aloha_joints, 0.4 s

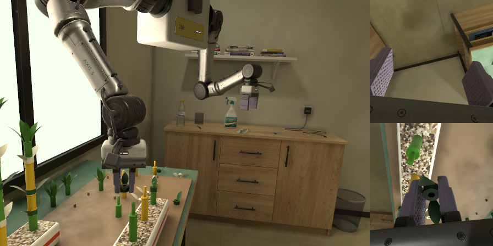R joints 39 73 -92 83 78 -38 58, 323 -557 186, 0 0 -100, -67 -74 0, 20. L joints -16 14 -3 133 14 -115 13, 273 264 309, 0 0 -100, 0 -100 0, 94. Torso joints 652. Base. Camera 758 -923 441, -58 79 -18, 80 60 4
[-0.275, 0.249, -0.051, 2.313, 0.248, -2.007, 0.226, 1.00, 0.684, 1.270, -1.613, 1.444, 1.363, -0.664, 1.017, 0.21, 0.652, 0.000, 0.000, 0.000]

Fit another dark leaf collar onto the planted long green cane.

[-0.275, 0.249, -0.052, 2.313, 0.248, -2.007, 0.226, 1.00, 0.720, 1.212, -1.575, 1.338, 1.433, -0.729, 0.917, 0.00, 0.652, 0.000, 0.000, 0.000]
